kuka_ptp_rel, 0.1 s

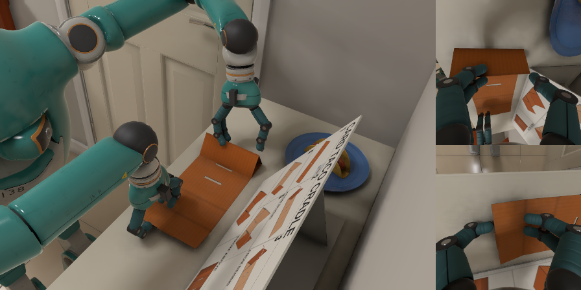R joints 111 30 -73 97 93 -81 -6, 423 96 14, -2 17 -98, -9 98 18, 46, tips 0 -32 129, 12 31 131, -12 31 131. L joints 66 103 -36 118 -77 73 45, 459 341 68, 24 -17 -95, 97 13 22, 72, tips 0 45 146, 12 -44 146, -12 -44 146. Torso joints 418. Base. Camera 797 -266 686, -41 61 -68, 81 59 5

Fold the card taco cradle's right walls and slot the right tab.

R: GRIP(46.6)
L: GRIP(74.7)
